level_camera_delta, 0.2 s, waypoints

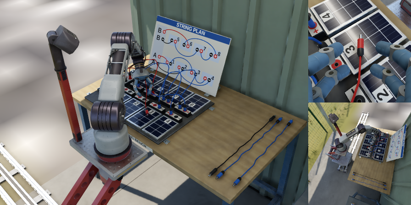R -125 1137 1690, 14 71 -69, -98 0 -19, 43, tips 18 -29 147, 18 30 147, -18 23 146, -18 -23 146. Camera 1267, -3 58 81, 100 6 0

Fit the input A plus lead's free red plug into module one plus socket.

R502527499494505499499t500500500i500500500m500500500r500500500
